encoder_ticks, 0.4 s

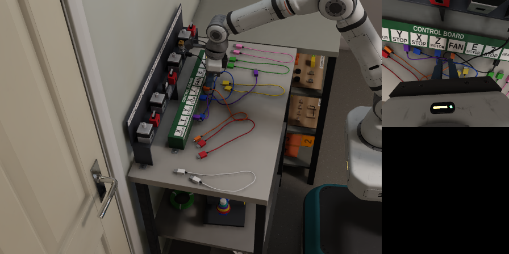R joints 8 27 94 4 49 -19, 647 -72 81, 18 3 -98, 14 -99 0, 14. Torso joints 400. Base. Camera 438 1260 1314, 14 -66 -73, -99 -15 -6
2140,2358,3114,2093,2610,1837,14,400,0,0,2048

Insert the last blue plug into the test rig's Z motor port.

2113,2373,3094,2153,2647,1474,14,400,0,0,2048
